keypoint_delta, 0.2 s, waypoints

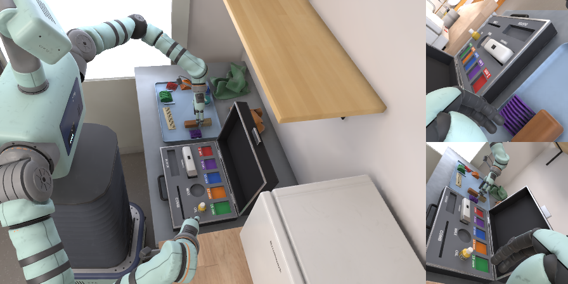R 30 819 302, 3 99 10, 32 -11 94, 50, tips 13 8 105, 18 70 106, 3 71 105. L 52 1006 892, 0 100 0, -25 0 97, 40, tips 13 -13 104, 18 -66 105, 3 -66 105. Base. Camera 1061, 9 79 60, 99 -12 0

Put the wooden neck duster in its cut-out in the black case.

R500500500501500504498500496t499500500i500499500m500500500 L499511500501500500500500500t500501500i500500500m500501500 B500500500
